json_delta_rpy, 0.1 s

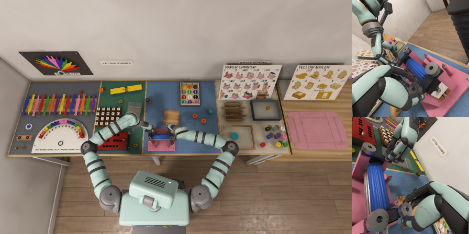R 506 -75 138, 0 0 -100, 81 59 0, 17, tips 7 23 103, 22 53 106, 5 52 105. L 511 77 137, 0 0 -100, 9 100 0, 14, tips 22 -26 103, 26 -56 105, 4 -48 103. Base. Camera 103 -98 1420, 37 -1 -93, -1 -100 0

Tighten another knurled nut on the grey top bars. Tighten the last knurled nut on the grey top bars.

{"right": {"grip": 0.02}, "left": {"position": {"x": 0.9, "y": 1.2, "z": -0.1}, "rotation": {"roll": 0.1, "pitch": 0.1, "yaw": 0.8}, "grip": 0.00, "index": {"index_x": -0.8, "index_y": 1.4, "index_z": -0.8}}}
